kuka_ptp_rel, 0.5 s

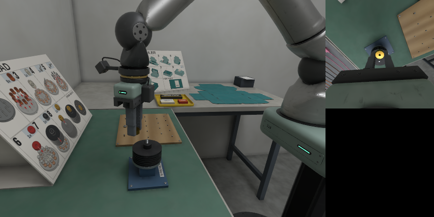R joints 12 40 25 94 -20 50 -135, 594 61 924, 0 1 -100, -41 -91 -1, 24. Torso joints 529. Base. Camera 588 476 1133, -14 -93 -35, -99 14 4

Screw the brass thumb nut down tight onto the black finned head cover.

PTP_REL {A1 1.09, A2 -2.05, A3 3.13, A4 5.45, A5 -1.91, A6 -2.11, A7 -7.14}
GRIP(0.2)
